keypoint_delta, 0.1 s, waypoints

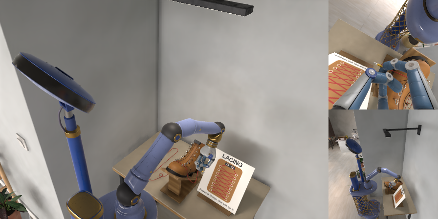R 225 1111 1007, -32 85 -42, -79 1 62, 14, tips 0 28 100, 7 3 133, -8 3 133. Base. Camera 2174, 1 57 82, 100 -2 0

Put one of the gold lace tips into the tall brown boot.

R431503552490501512511501495i497500499m503500498 B500500500
